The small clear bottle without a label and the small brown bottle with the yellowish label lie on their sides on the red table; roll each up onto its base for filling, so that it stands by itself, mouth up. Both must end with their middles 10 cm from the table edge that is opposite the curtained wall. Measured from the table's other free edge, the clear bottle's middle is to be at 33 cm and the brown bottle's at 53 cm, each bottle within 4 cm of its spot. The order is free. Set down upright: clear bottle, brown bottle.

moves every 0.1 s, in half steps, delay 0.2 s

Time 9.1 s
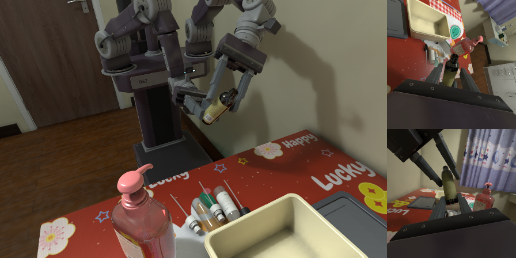C533 R506573371535494406412464470035e466517447 L511564363460566436414449501051e519511468

hold
hold
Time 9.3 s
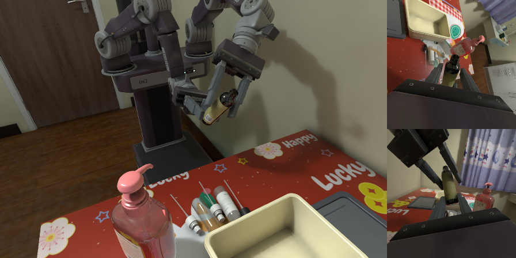C533 R506573371535494406412464470035e466517447 L510565362460566436414449501051e518513466

L499500502500500500479
hold
L499498502
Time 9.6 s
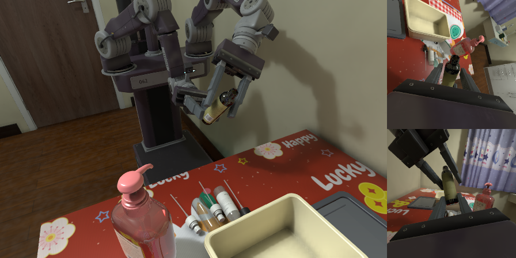C533 R506573371535494406412464470035e466517447 L510565362460566436414449501051e518513466

hold
R501498503500498500523
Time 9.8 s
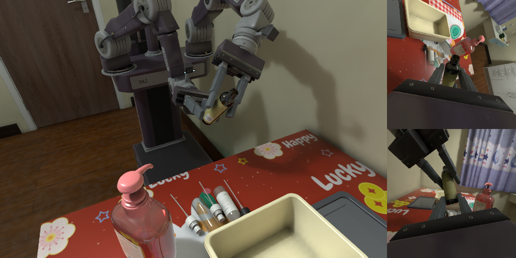C533 R506573371535494406412464470035e466517447 L510565362460566436414449501043e518513466

L499498502500500500495
R499498502
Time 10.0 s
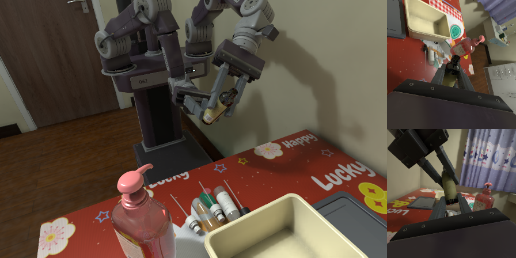C533 R506573371534494406412464470035e466517447 L510565362460566436414449501034e518513466

hold
R498498503
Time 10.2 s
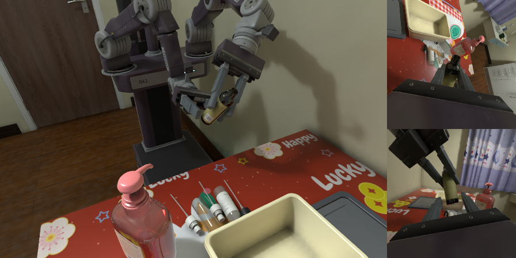C533 R506573371535494407412464469058e466517447 L510565361460566436414449501034e518513466

R493500517
R486500534 L501498503498500499500
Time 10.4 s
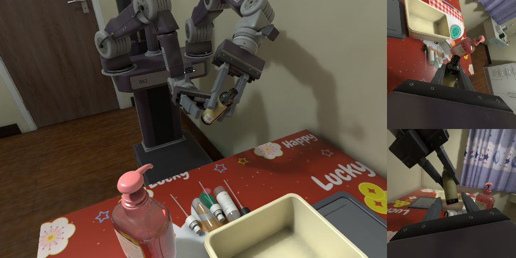C533 R506573371535494407412464469058e466517447 L510565361460566436414449501034e518513466

R483500542 L511504498493502495500
R481500538500502500480 L523512494488504489500
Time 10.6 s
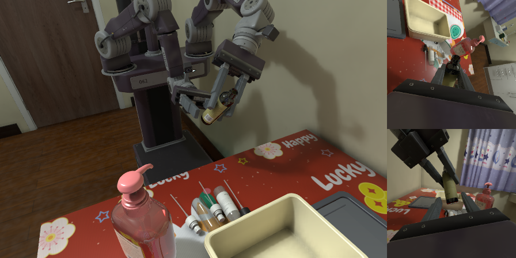C533 R505574373535494407412464469058e466517448 L510565361460566436414449501034e518513466

R477498513501508503500 L532528493482506483500
R470494484504514508500 L533540494478508480500
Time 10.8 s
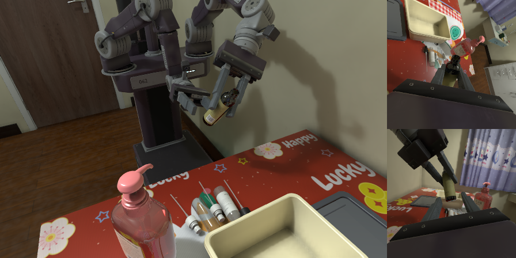C533 R504574377536494407412464469058e467516449 L511566361461565435413450502034e519513466

R457490463510522514500 L531544497476508479500
R444488454515528517500 L527544499476508479500
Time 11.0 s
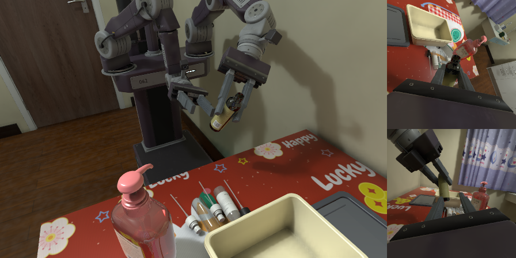C533 R501574378532495405412463472037e467515451 L515570360463562431410457509034e520514466

R440490456519530518500 L522540500476508479500
R438496463522528518500 L522540500476508479500
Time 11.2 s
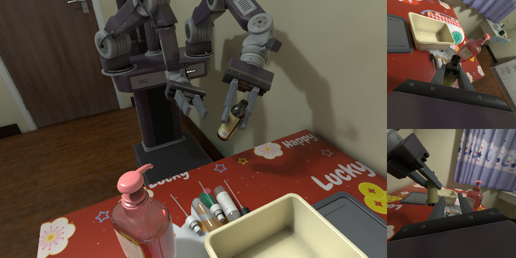C533 R496573374524501403412459478038e465512451 L519575360466559427408465515034e521514466

R441502469526526515500 L522540500478508480500
R447508475531524512500 L519542501479508478500
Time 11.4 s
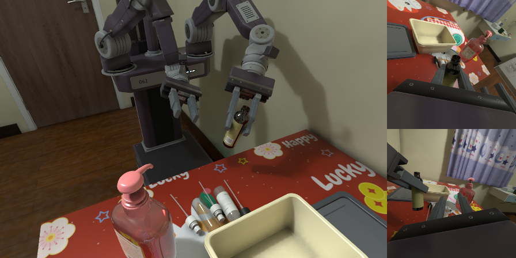C533 R490572369514509401413454484038e462508451 L521579359468555423406473521034e522515466

R454514483533522508500 L519546501477508477500
R460520487536518508500 L519552501476508479500
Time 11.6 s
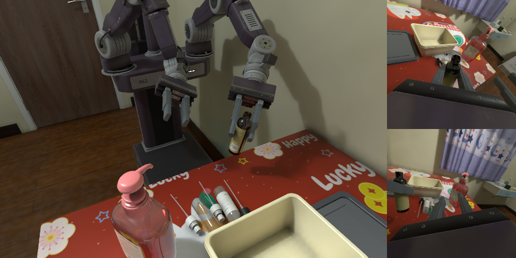C533 R484573366504519402414451487038e458504451 L524583359469551420405482525034e523516466

R468526490538516504500 L516556501481506485500
R476530493539512500500 L512556501488504489500
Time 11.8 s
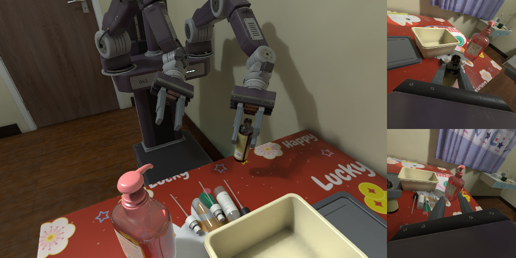C533 R479575364496531405414450487038e455501452 L525589359471547417405492529034e525519465

R486534495538508497500 L506538502
R495538494538506494500 L502518501
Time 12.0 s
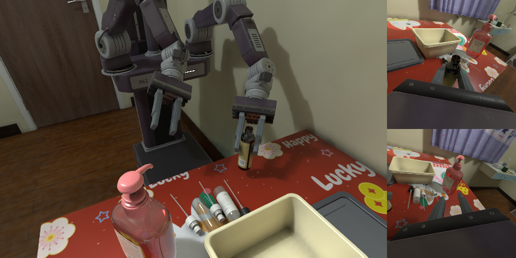C533 R476578363491544410414451485038e453499452 L527595359471543415405498531034e527524463

R506542492538502490500 L499504502
R518546488539498486500
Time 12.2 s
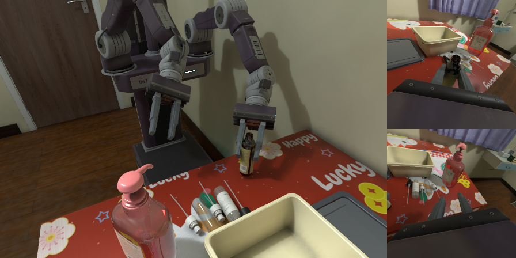C533 R475581362489555417413454481038e451499451 L528599359471542414405500532034e528528462

R530546482535494481500
R538546473530492477500
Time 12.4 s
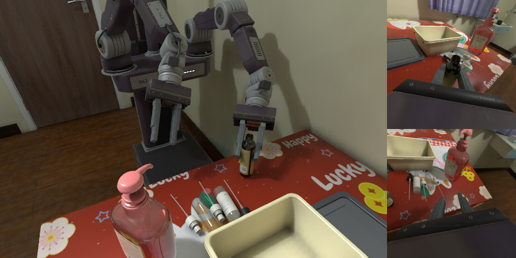C533 R476586361491567426411461475038e450499448 L528599359471542414405500532034e528528462

R545540463524488475500
R552534453520486475500
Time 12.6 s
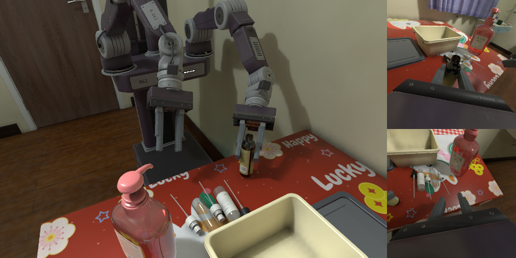C533 R480591358498576435410471469038e449502445 L528599359471542414405500532034e528528462

R552524441512486472500
R547514435506488473500
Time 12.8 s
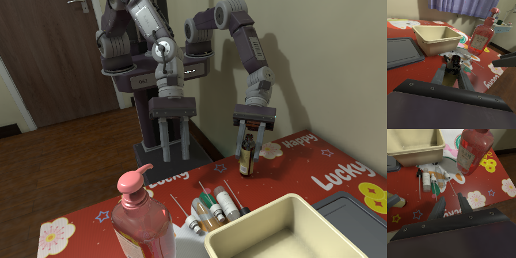C533 R484595355505580440409479465038e448506440 L528599359471542414405500532034e528528462

R533504445500490478500
R522500461499494484500
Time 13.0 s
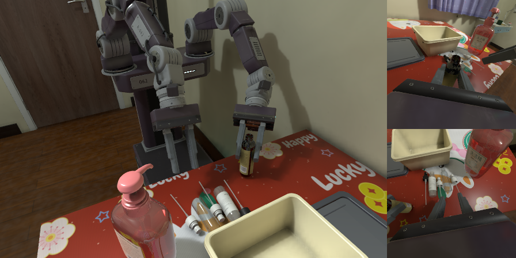C533 R491598347518582445409492459038e448512434 L528599359471542414405500532034e528528462

R510498482
R502500497499498497500
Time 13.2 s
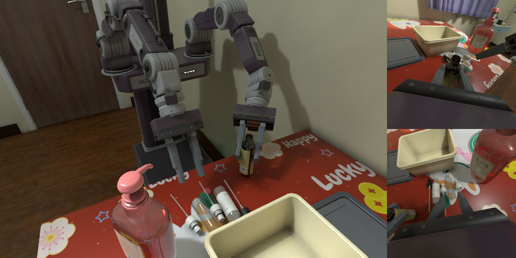C533 R494598341525580446410498456038e448518430 L528599359471542414405500532034e528528462

hold
hold
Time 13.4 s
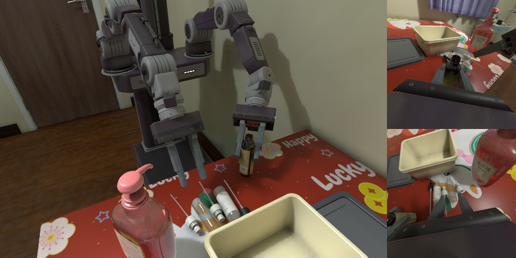C533 R495598340527580446410500456038e447520429 L528599359471542414405500532034e528528462

hold
hold
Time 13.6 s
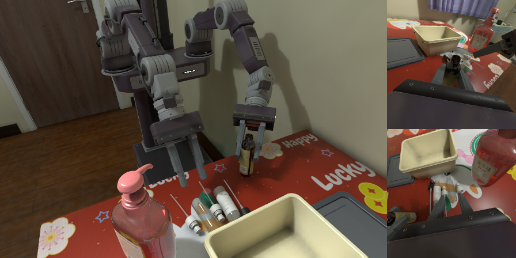C533 R495598340527580446411500455038e447520428 L528599359471542414405500532034e528528462

hold
R501498503
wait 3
L499500502
L499504502
L499506502
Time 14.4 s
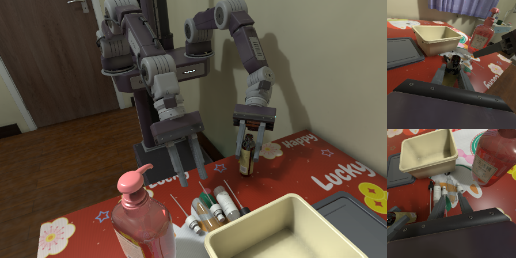C533 R495598340527580446411500455038e447520429 L528599359471542414405500532034e528528462

L499506502
L499506502
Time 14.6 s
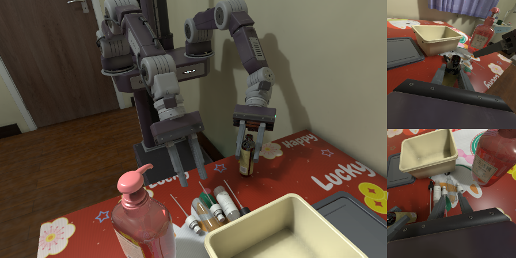C533 R495598340527580446411500455038e447520429 L528600359471542414405500532034e528529462

L499506502
L499508502
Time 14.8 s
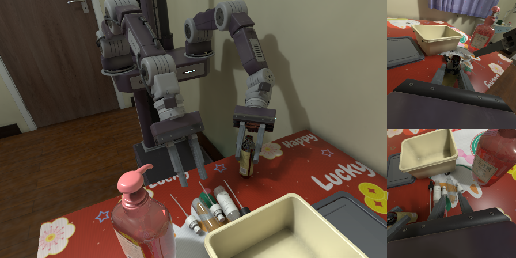C533 R495598340527580446411500455038e447520429 L528600359471542414405500532034e528529462

L499498502
hold
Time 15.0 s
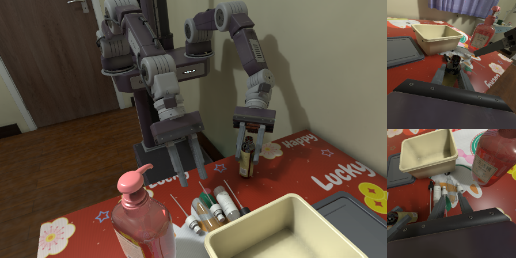C533 R495598340527580446411500455038e447520429 L528601359471542414405500532034e528530462

hold
hold
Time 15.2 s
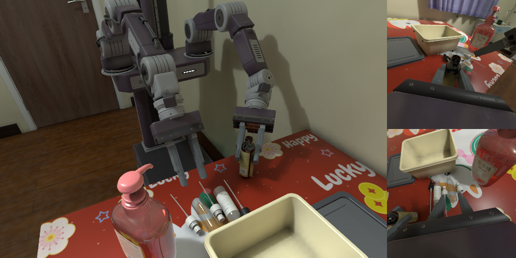C533 R495598340527580446411500455038e447520428 L528601359471542414405500532034e528530462

hold
hold
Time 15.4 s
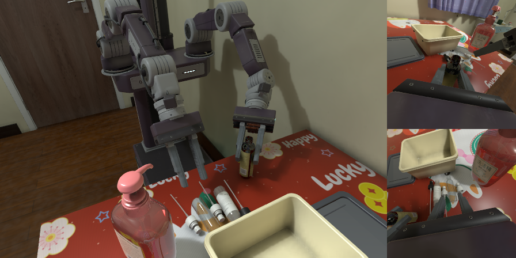C533 R495598340527580446411500455038e447520428 L528601359471542414405500532034e528530462

L499498502500500500525
hold
hold
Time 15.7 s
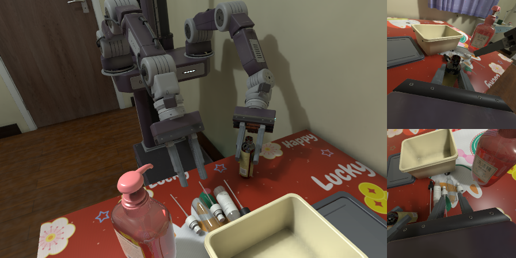C533 R495598340527580446411500455038e447520429 L528601359471542414405500532034e528530462

hold
L499498504
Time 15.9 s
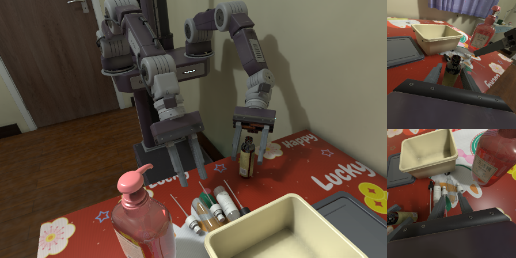C533 R495598340527580446411500455038e447520429 L528601359471542414405500532059e528530462

L503492514
L508484527
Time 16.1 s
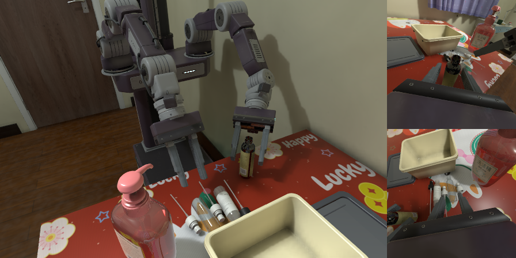C533 R495598340527580446411500455038e447520429 L528601359471542414405500532059e528530462

L516470547
L521456565
